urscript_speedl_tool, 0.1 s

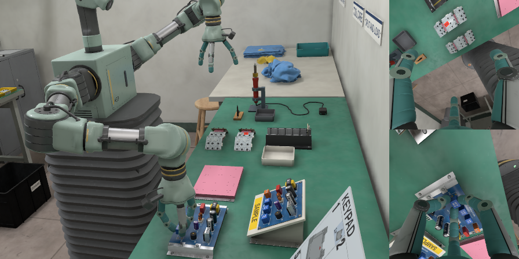R -85 586 819, 0 100 0, -26 0 96, 18, tips 0 -17 147, 14 8 147, -15 9 147. L 56 327 1494, 0 100 0, -26 0 -97, 142, tips 0 82 147, 71 -41 147, -71 -41 147. Base. Camera 637, -3 37 93, 100 8 0

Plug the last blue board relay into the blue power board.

speedl(in_tool([0.000, 0.000, 0.030, 0.00, 0.00, 0.00]), a=5) # right
rq_move(250) # right
set_thumb([0.000, 0.002, -0.012]) # right
set_index([0.000, 0.000, 0.000]) # right
set_middle([-0.006, -0.008, -0.010]) # right
speedl(in_tool([0.000, 0.000, 0.000, 0.00, 0.00, 0.00]), a=5) # left
rq_move(0) # left
set_thumb([0.000, 0.000, 0.000]) # left
set_index([0.000, 0.000, 0.000]) # left
set_middle([0.000, 0.000, 0.000]) # left
set_base([0.000, 0.000, 0.00])
